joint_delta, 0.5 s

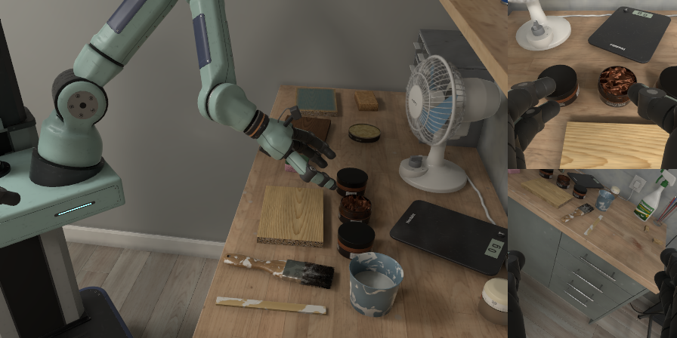R joints -3 2 1 141 74 38 -74, 473 -35 234, 42 78 -46, 90 -31 30, 152, tips 0 -92 177, 15 90 178, -15 90 178. L joints 79 21 56 132 65 -65 55, 509 616 104, 49 66 -57, 80 -60 0, 83, tips 0 54 177, 15 -52 178, -15 -52 178. Torso joints 523. Camera 1181 -50 670, -70 49 -52, 57 82 0

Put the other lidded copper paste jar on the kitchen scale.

R500499500500498501502500 L306598476441626338510501t500500500i500500500m500500500
